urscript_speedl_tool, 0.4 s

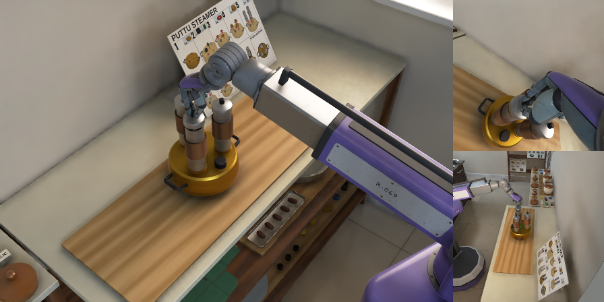R -89 841 974, 0 100 0, -69 0 73, 5, tips 15 38 121, 23 58 122, 6 59 122, -8 29 64, -17 31 56. Base. Camera 1148, -1 71 70, 100 1 0

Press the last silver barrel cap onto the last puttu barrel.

speedl(in_tool([0.000, -0.002, 0.013, 0.00, 0.00, 0.00]), a=5)
rq_move(255)
set_thumb([0.000, 0.017, -0.011])
set_index([-0.003, -0.011, -0.002])
set_middle([-0.001, -0.012, -0.008])
set_ring([0.000, 0.000, 0.000])
set_little([0.000, 0.000, 0.000])
set_base([0.000, 0.000, 0.000])
